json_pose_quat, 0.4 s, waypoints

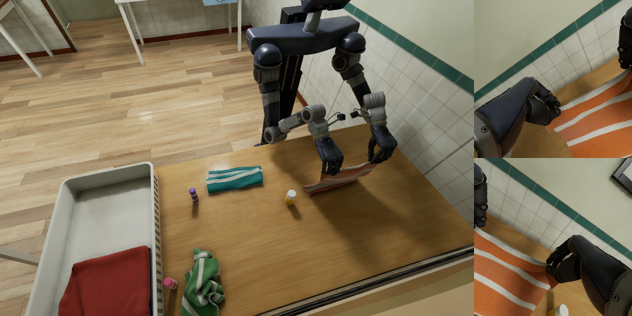R 587 -98 1033, 34 12 -93, 94 0 34, 1, tips 16 39 124, 21 55 127, 4 55 125, -12 47 121, -28 49 109. L 588 84 1034, 33 -12 -93, -94 0 -34, 0, tips 16 -36 124, 23 -51 126, 5 -51 125, -12 -47 122, -28 -49 110. Base. Camera 931 -574 1733, -58 15 -80, 26 97 -1
{"right": {"position": [0.587, -0.098, 1.033], "rotation": [0.080, 0.688, 0.702, 0.166], "gripper": 0.001, "thumb": [0.016, 0.039, 0.124], "index": [0.021, 0.055, 0.127], "middle": [0.004, 0.055, 0.125], "ring": [-0.012, 0.047, 0.121], "little": [-0.028, 0.049, 0.109]}, "left": {"position": [0.588, 0.084, 1.034], "rotation": [0.077, -0.687, 0.704, -0.164], "gripper": 0.000, "thumb": [0.016, -0.036, 0.124], "index": [0.023, -0.051, 0.126], "middle": [0.005, -0.051, 0.125], "ring": [-0.012, -0.047, 0.122], "little": [-0.028, -0.049, 0.110]}, "base": [0.000, 0.000, 0.000]}

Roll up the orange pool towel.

{"right": {"position": [0.586, -0.098, 1.034], "rotation": [0.081, 0.688, 0.702, 0.166], "gripper": 0.000, "thumb": [0.019, 0.069, 0.109], "index": [0.019, 0.034, 0.117], "middle": [0.005, 0.047, 0.121]}, "left": {"position": [0.587, 0.084, 1.035], "rotation": [0.078, -0.686, 0.704, -0.165], "thumb": [0.019, -0.068, 0.109], "index": [0.019, -0.032, 0.117], "middle": [0.005, -0.042, 0.121], "little": [-0.027, -0.050, 0.110]}}
